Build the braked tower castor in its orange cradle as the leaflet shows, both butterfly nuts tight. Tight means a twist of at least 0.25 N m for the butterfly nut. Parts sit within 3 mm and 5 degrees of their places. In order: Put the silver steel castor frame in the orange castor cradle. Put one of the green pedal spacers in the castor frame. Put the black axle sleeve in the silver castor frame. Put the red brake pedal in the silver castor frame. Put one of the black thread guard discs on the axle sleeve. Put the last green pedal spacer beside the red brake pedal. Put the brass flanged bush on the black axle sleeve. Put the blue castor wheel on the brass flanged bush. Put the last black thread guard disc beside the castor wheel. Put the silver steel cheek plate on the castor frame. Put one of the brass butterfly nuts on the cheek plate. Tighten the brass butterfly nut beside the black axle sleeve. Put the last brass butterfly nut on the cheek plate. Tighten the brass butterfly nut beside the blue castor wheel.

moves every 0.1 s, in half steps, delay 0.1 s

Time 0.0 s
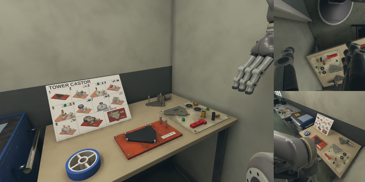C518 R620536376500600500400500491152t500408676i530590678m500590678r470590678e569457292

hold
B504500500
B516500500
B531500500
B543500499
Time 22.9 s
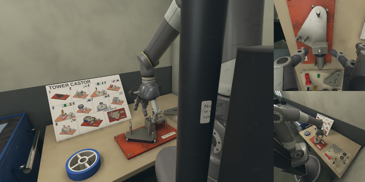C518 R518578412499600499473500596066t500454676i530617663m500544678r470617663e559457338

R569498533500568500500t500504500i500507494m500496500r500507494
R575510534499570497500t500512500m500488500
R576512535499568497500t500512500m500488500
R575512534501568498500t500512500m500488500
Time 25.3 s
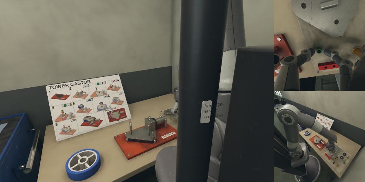C518 R566598434500600500597500523027t500474675i530625657m500524678r470625657e561461362

hold
hold
R500502500t500503501m500496501
Rm500496500
Rt500504500m500495500
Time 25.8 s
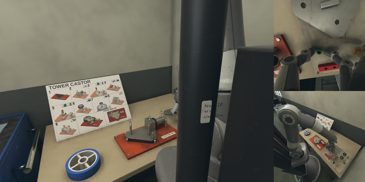C518 R566598434500600500597500523025t500474676i530625657m500523678r470625657e561461362

Rt500505500m500494500
Rt500505500m500495500
Rt500505500m500496500
Rt500502499m500497499
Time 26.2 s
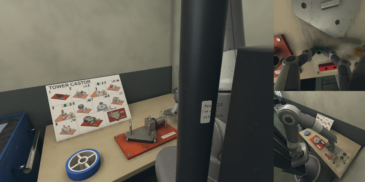C518 R566598434500600500597500523016t500478676i530625657m500517678r470625657e561461362

Rt500506498i500496504m500490496r500496504
Rt500510496i500493506m500484493r500493506
Rt500511496i500493506m500483493r500493506
R500498500t500511496i500492506r500492506
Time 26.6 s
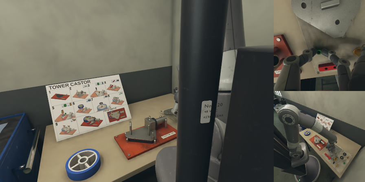C518 R566598434500600500597500523012t500480675i530620661m500515677r470620661e561461362

R500482500i500492506r500492506
R498462499i500492506r500492506
R490438492i500492505r500492505
R476426482i500492505r500492505
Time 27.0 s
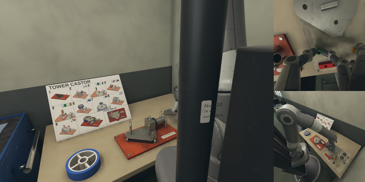C518 R565592434500600500597500523011t500480675i530611668m500515677r470611668e561460356

R443438459501500498500i500492505r500492505
R414460437499500497500i500492505r500492505
R399474426499500497500
R396478427499500497500
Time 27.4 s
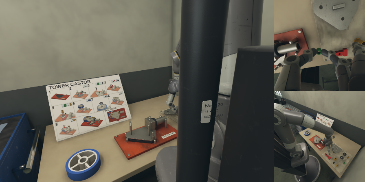C518 R551580424502600501597498523011t500480675i530602673m500515677r470602673e561457339

R397480425499500497500
R397480425
R405482432498500499500
R416486438498500499500
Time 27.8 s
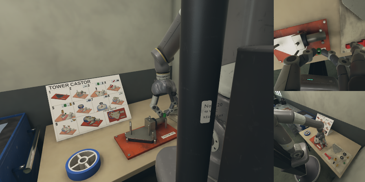C518 R529576407504600502597496523011t500480675i530600675m500515677r470600675e562457328

R426490448
R439496457
R463514475498500499500
R483528489
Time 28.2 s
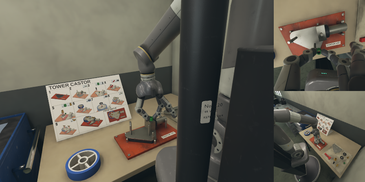C518 R514574397505600502597494523011t500480675i530600675m500515677r470600675e562457327

R495520497
R499506497
hold
hold
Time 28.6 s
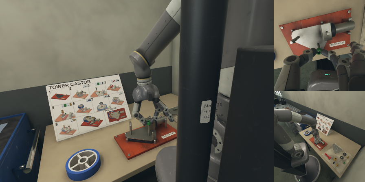C518 R513578396506600501597494523011t500480675i530600675m500515677r470600675e561457328

R503502504501498503500
R503502504500498504500
R502506501
R502512501
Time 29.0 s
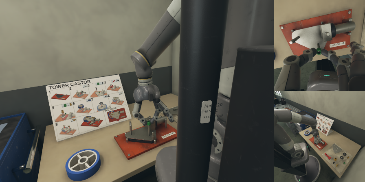C518 R513578396504600501597496524011t500480675i530600675m500515677r470600675e561457328

R500514500
R500510500
hold
R500502500
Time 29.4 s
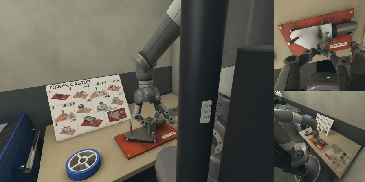C518 R514581396504600501597496524011t500480675i530600675m500515677r470600675e561457330

R500500500
hold
R500502500
R500514500
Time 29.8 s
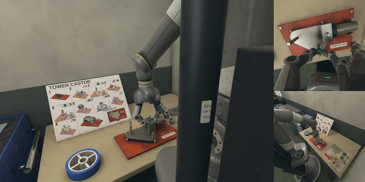C518 R514581396504600501597496524011t500480675i530600675m500515677r470600675e560457330

R500528500
R500534500
R502536501
R502532501
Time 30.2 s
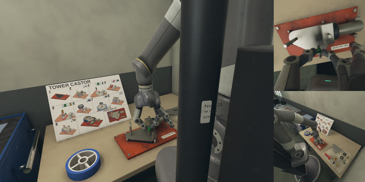C518 R513587396504600501597496524011t500480675i530600675m500515677r470600675e558457335

R500528500
R500522500
R502516501
hold
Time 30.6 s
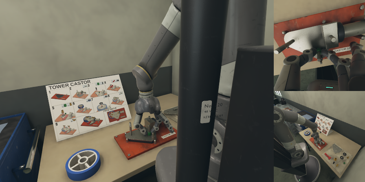C518 R513593396504600501597496524011t500481675i530600675m500515677r470600675e557457338

R502506501
hold
hold
R502504501t500505498m500492497
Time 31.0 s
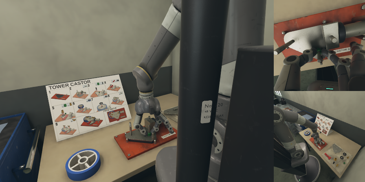C518 R513593396503600501597497524011t500481675i530600675m500515677r470600675e557457338

R502502501t500499500m500499500
Rt500498500m500501500
R502500501t500497500m500503500
R502498501t500496500m500504499
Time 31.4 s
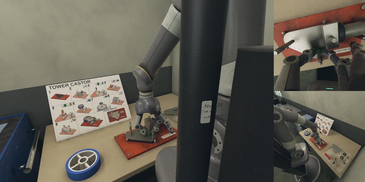C518 R513593396503600501597497524014t500479675i530600675m500517678r470600675e557457338

R500490500
R500468500t500497500m500502500
R502446501t500499500i500507496m500503500r500507496
R509424505500496500500t500499501i500514491m500503501r500514491
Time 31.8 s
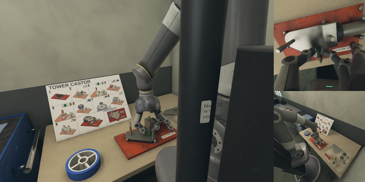C518 R514588397504600502597496524021t500476675i530600675m500520677r470600675e559457333

R520412513500490500500i500515490m500503501r500515490
R551434532498480499500i500514490r500514490
R583468552499472497500i500513490r500513490
R604492560499468497500
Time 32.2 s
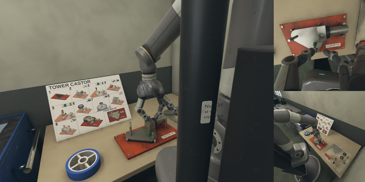C518 R522573402503600502594496534024t500475676i530616664m500523678r470616664e563458324

R613504553499468497500t500499500i500506495r500506495
R615510545501468498500
R616510543501468498500
R617510540501470498500i500501499r500501499
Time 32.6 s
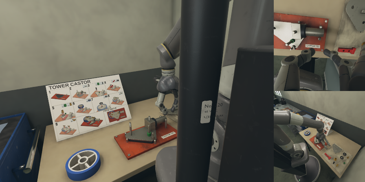C518 R546573413503600503582496556025t500474676i530624658m500523678r470624658e564457327

R617510540502470496500
R618510538502468496500
R619510536502468496500
R618510535502470496500
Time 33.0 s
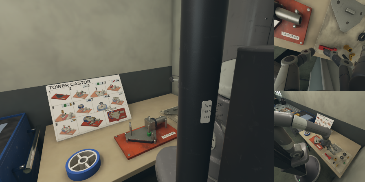C518 R572575421502600504566495575025t500474676i530624657m500523678r470624657e564457334

R615510536499470497500
R605508533499472497500
R596508530502476496500
R581510524504480497500
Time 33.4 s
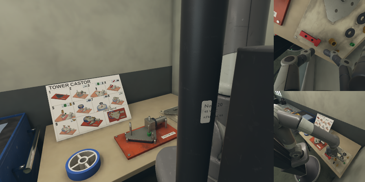C518 R596577429502600504548495588025t500474676i530625657m500523678r470625657e565458347

R561516518501482498500
R537524511501488498500
R515528506501494498500
R503520499
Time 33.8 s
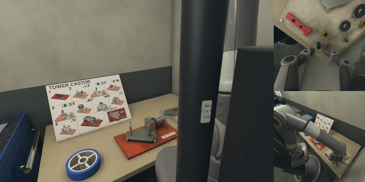C518 R608581432502600505537495593025t500474676i530625657m500523678r470625657e567460356

hold
hold
hold
R500516500
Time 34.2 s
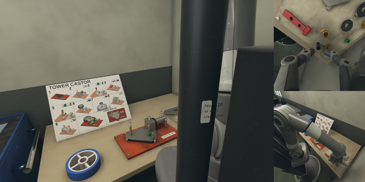C518 R608583432502600505537494593025t500474676i530625657m500523678r470625657e567460356

R500534500
R500538500
R499532497
R499524497
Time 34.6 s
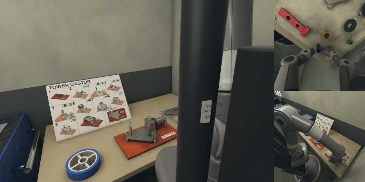C518 R608590432502600505537495593025t500474676i530625657m500523678r470625657e567461361

R500518500
R500510500
hold
hold
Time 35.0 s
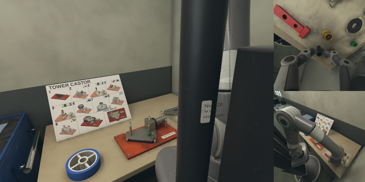C518 R608593432502600505537494593025t500474676i530625657m500523678r470625657e567462362

Rt500504500m500496500
Rm500495500
Rt500504500m500495500
Rt500504500m500495500
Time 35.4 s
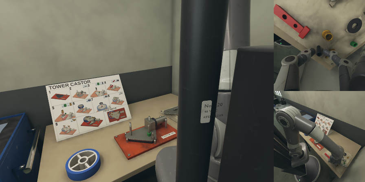C518 R608593432502600505537494593019t500477676i530625657m500519678r470625657e567462362

Rt500504500m500496500
Rt500504500
Rt500501500m500498499
Rt500504499i500497502m500492497r500497502
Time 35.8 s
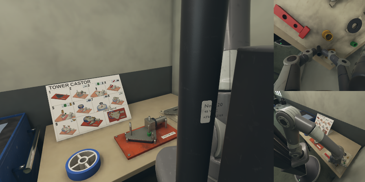C518 R608593432502600505537494593013t500480676i530625657m500517679r470625657e567462362

Rt500508497i500493506m500485494r500493506
Rt500510496i500493506m500482493r500493506
R500498500i500492506m500484493r500492506
R500480500t500512495i500492506m500484493r500492506
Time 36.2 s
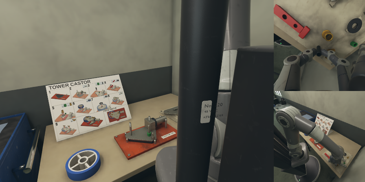C518 R608593432502600505537494593009t500481676i530617663m500514677r470617663e567462362

R498460499i500492506r500492506
R486438497500498500500t500511496i500492505r500492505
R468426496i500492505r500492505
R429438493500496500500i500492505r500492505
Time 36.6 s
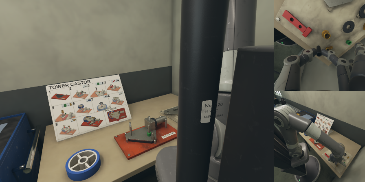C518 R604580431502600506536494593009t500481675i530607670m500514677r470607670e566459352

R392458489500494500500i500492505r500492505
R376472484i500492504r500492504
R374478483497496501500
R374480483499494502500
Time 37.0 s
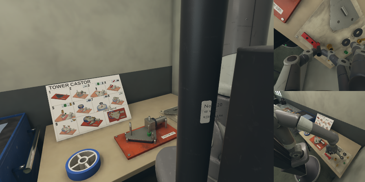C518 R579573428503600506533493594009t500481675i530598675m500514677r470598675e564457338

R373480482499494502500i500496501r500496501
R372478480499494502500
R374480476499494502500
R376480473499494502500
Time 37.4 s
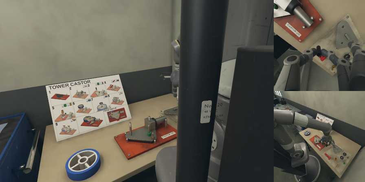C518 R551568424503600506529493595009t500481675i530594676m500514677r470594676e563457331

R376478468499494502500
R377478462499494502500
R380480457498494504500
R384480450498496504500
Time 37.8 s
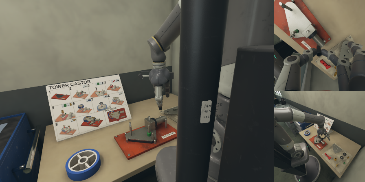C518 R524564416502600506525493597009t500481675i530594676m500514677r470594676e563457329

R387480445499496502500
R396480445499494502500
R407484449
R422490459499496502500
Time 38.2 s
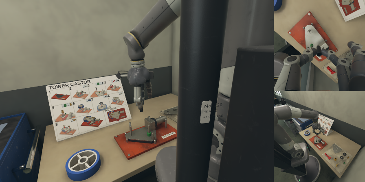C518 R501559404502600506522493597009t500481675i530594676m500514677r470594676e561457330

R439496466499496502500
R461512479
R482526490
R496520500
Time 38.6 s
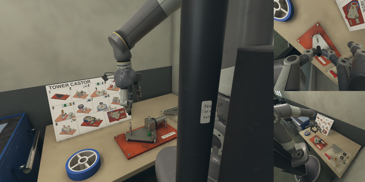C518 R491562398502600506520493598009t500481675i530594676m500514677r470594676e559457333

hold
R503500499
hold
hold
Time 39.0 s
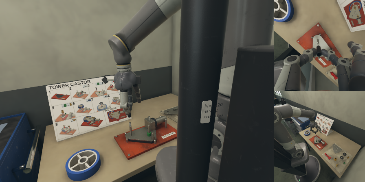C518 R491563398501600506520494598009t500481675i530594676m500514677r470594676e559457333

R502502501499498502500
R504508502498498504500
R502518501
R500524500
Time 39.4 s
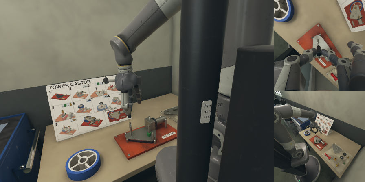C518 R492565399500600505520495598009t500481675i530594676m500514677r470594676e558457333

R501526498
R501526498
R500520500
R500514500
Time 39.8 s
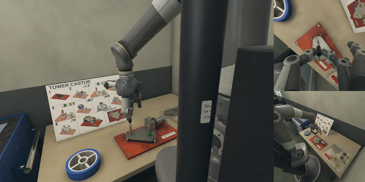C518 R492570399500600505519495598009t500481675i530594676m500514677r470594676e557457335

R500510500
R500508500
hold
R500502500
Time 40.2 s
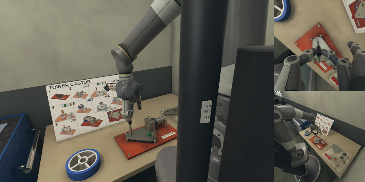C518 R491572399500600505519495598009t500481675i530594676m500514677r470594676e557457336

hold
hold
R502512501
R502526501
R500536500
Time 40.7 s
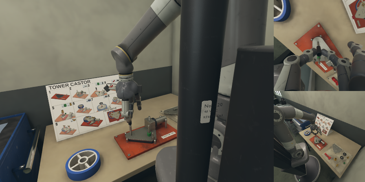C518 R492574399500600505519495598009t500481675i530594676m500514677r470594676e556457338

R500538500
R500536500
R501534498
R501530498
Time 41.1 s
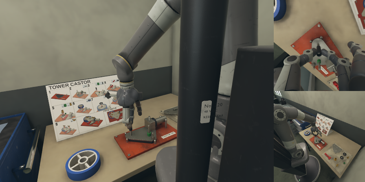C518 R492582399500600505519495598009t500481675i530594676m500514677r470594676e553458342

R500524500
R500518500
R500514500
R500508500m500485494
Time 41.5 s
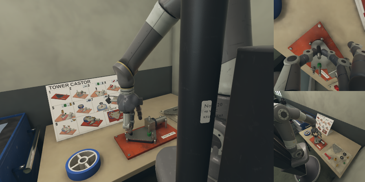C518 R492588399500600505519495598009t500481675i530594676m500514677r470594676e551458345

hold
hold
R502502501t500506498m500492497
R502500501t500499500m500499500
Rt500498500m500501500
